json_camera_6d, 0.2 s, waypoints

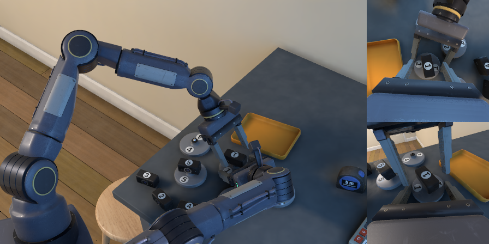R 148 122 1668, -35 -13 93, 87 -41 27, 89. L 138 84 1645, 43 84 33, -72 54 -43, 74. Camera 2162, -11 -70 -70
{"right": {"position": [0.148, 0.122, 1.668], "rotation": [-0.342, -0.903, -0.259, 0.870, -0.409, 0.275], "gripper": 0.089}, "left": {"position": [0.138, 0.084, 1.645], "rotation": [0.544, 0.053, -0.837, -0.721, 0.541, -0.434], "gripper": 0.074}}

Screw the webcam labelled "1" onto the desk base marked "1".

{"right": {"position": [0.147, 0.122, 1.668], "rotation": [-0.343, -0.903, -0.258, 0.871, -0.408, 0.273], "gripper": 0.073}, "left": {"position": [0.137, 0.083, 1.645], "rotation": [0.735, -0.153, -0.660, -0.412, 0.673, -0.615], "gripper": 0.074}}
